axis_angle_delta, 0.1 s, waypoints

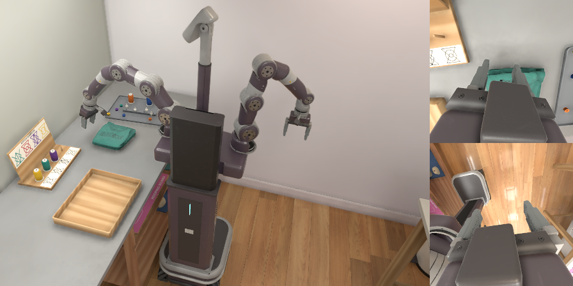R 169 -426 280, 0 0 -100, 0 -100 0, 94. L 122 703 112, 3 25 -97, 97 -24 -4, 52. Base. Camera -1284 -294 1316, 76 14 -63, 24 -97 7

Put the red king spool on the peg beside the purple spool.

right position: 0.0 0.0 0.0; rotation: 1.00 0.06 -0.04 0.1
left position: 7.2 -3.2 0.0; rotation: -0.13 -0.11 -0.99 3.5
base: 0.0 0.0 0.0
